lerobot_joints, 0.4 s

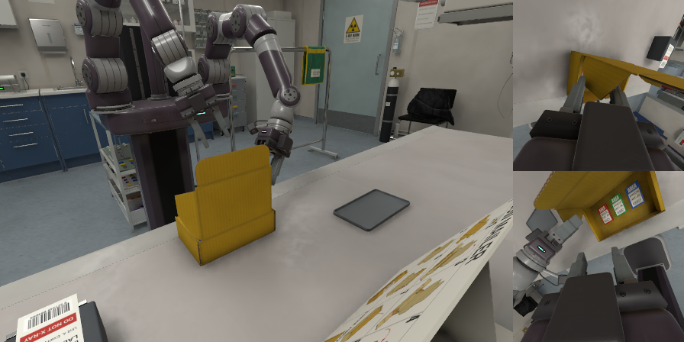R joints -15 18 17 111 40 21 1, 452 -33 249, 23 30 -93, -34 -87 -36, 47. L joints -2 35 42 68 63 38 -46, 541 50 144, 20 -55 -81, 2 -82 57, 47. Torso joints 713. Base. Camera 1037 -339 428, -74 55 -39, 60 80 -3
{"right_j1.pos": -14.7, "right_j2.pos": 18.2, "right_j3.pos": 16.9, "right_j4.pos": 110.8, "right_j5.pos": 40.5, "right_j6.pos": 20.6, "right_j7.pos": 0.8, "right_grip.pos": 50, "left_j1.pos": -2.1, "left_j2.pos": 35.4, "left_j3.pos": 42.2, "left_j4.pos": 68.1, "left_j5.pos": 63.1, "left_j6.pos": 37.7, "left_j7.pos": -46.0, "left_grip.pos": 50, "t1.pos": 713.2, "forward.pos": 0.0, "left.pos": 0.0, "turn_left.pos": 0.0}

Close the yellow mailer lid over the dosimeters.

{"right_j1.pos": 4.0, "right_j2.pos": 20.2, "right_j3.pos": 23.2, "right_j4.pos": 103.0, "right_j5.pos": 44.6, "right_j6.pos": 29.6, "right_j7.pos": -29.8, "right_grip.pos": 50, "left_j1.pos": 0.1, "left_j2.pos": 27.6, "left_j3.pos": 44.1, "left_j4.pos": 76.3, "left_j5.pos": 57.8, "left_j6.pos": 33.5, "left_j7.pos": -45.5, "left_grip.pos": 50, "t1.pos": 713.2, "forward.pos": 0.0, "left.pos": 0.0, "turn_left.pos": 0.0}
